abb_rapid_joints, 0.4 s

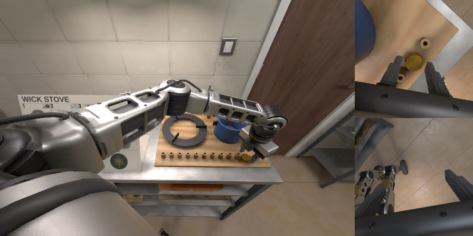R joints 138 103 -114 134 -81 113 -145, 250 -379 214, 0 0 -100, 0 -100 0, 110. L joints 81 2 -97 67 -98 76 32, 491 -51 42, 7 -5 -100, -57 -82 0, 44. Torso joints 455. Base. Head 33 41. Camera 111 46 477, 63 41 -66, 54 -84 0
T_ROB_R: MoveAbsJ [137.7,102.9,-114.3,134.2,-80.8,112.8,-144.5], vmax, fine, tool0;
T_ROB_R: g_MoveTo 110.0;
T_ROB_L: MoveAbsJ [81.5,1.7,-97.1,67.0,-97.6,75.6,31.9], vmax, fine, tool0;
T_ROB_L: g_MoveTo 43.5;
Set_torso [455.4];
Set_base [0.0,0.0,0.0];
Set_head [33.0,41.1];

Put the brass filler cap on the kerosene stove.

T_ROB_L: MoveAbsJ [80.4,1.3,-97.7,66.0,-98.3,74.6,32.0], vmax, fine, tool0;
